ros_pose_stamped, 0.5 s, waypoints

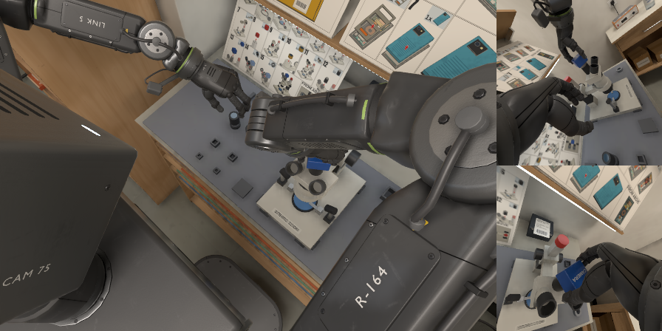R 433 -20 293, 3 -1 -100, 84 -54 3, 60, tips 13 3 105, 20 77 106, 5 76 106, -8 35 50, -18 34 44. L 402 190 271, 10 -24 -97, -37 89 -26, 40, tips 13 -12 104, 20 -66 105, 5 -65 105, -8 -34 55, -18 -33 50. Base. Camera 144 -141 883, 28 32 -91, 68 -73 -5
right_pose: {position: {x: 0.4330, y: -0.0203, z: 0.2931}, orientation: {x: 0.877, y: 0.480, z: 0.014, w: 0.011}}
right_gripper: {position: 0.0602}
right_thumb: {thumb_x: 0.0126, thumb_y: 0.0034, thumb_z: 0.1048}
right_index: {index_x: 0.0198, index_y: 0.0769, index_z: 0.1059}
right_middle: {middle_x: 0.0054, middle_y: 0.0756, middle_z: 0.1059}
right_ring: {ring_x: -0.0083, ring_y: 0.0351, ring_z: 0.0496}
right_little: {little_x: -0.0185, little_y: 0.0342, little_z: 0.0442}
left_pose: {position: {x: 0.4021, y: 0.1905, z: 0.2705}, orientation: {x: -0.192, y: 0.973, z: -0.127, w: 0.027}}
left_gripper: {position: 0.0404}
left_thumb: {thumb_x: 0.0132, thumb_y: -0.0125, thumb_z: 0.1040}
left_index: {index_x: 0.0204, index_y: -0.0656, index_z: 0.1053}
left_middle: {middle_x: 0.0048, middle_y: -0.0655, middle_z: 0.1051}
left_ring: {ring_x: -0.0083, ring_y: -0.0338, ring_z: 0.0552}
left_little: {little_x: -0.0178, little_y: -0.0327, little_z: 0.0500}
base: {forward: 0.0000, left: 0.0000, turn_left: 0.000}

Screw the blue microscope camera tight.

right_pose: {position: {x: 0.4324, y: -0.0218, z: 0.2933}, orientation: {x: 0.504, y: 0.863, z: 0.008, w: 0.019}}
right_gripper: {position: 0.0649}
right_thumb: {thumb_x: 0.0127, thumb_y: 0.0007, thumb_z: 0.1042}
right_index: {index_x: 0.0197, index_y: 0.0780, index_z: 0.1051}
right_middle: {middle_x: 0.0054, middle_y: 0.0784, middle_z: 0.1053}
right_ring: {ring_x: -0.0083, ring_y: 0.0339, ring_z: 0.0548}
right_little: {little_x: -0.0184, little_y: 0.0332, little_z: 0.0472}
left_pose: {position: {x: 0.4023, y: 0.1897, z: 0.2706}, orientation: {x: -0.192, y: 0.973, z: -0.126, w: 0.027}}
left_gripper: {position: 0.0410}
left_thumb: {thumb_x: 0.0130, thumb_y: -0.0126, thumb_z: 0.1040}
left_index: {index_x: 0.0212, index_y: -0.0658, index_z: 0.1053}
left_middle: {middle_x: 0.0049, middle_y: -0.0655, middle_z: 0.1051}
left_little: {little_x: -0.0175, little_y: -0.0326, little_z: 0.0501}
